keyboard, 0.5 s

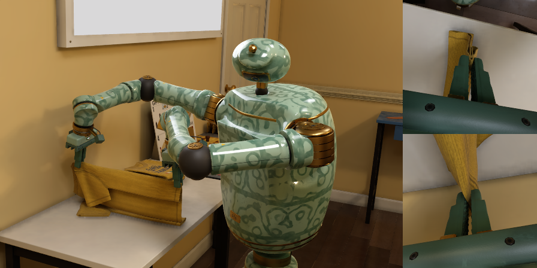R -400 528 1681, -15 97 19, -40 11 -91, 6. L -50 531 1529, 8 99 9, -42 12 -90, 6. Base. Camera 685, 1 23 97, 100 -4 0

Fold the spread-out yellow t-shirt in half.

R> d16 r15 w36 i2 l1 L> d15 r15 w35 i1 l1 z2
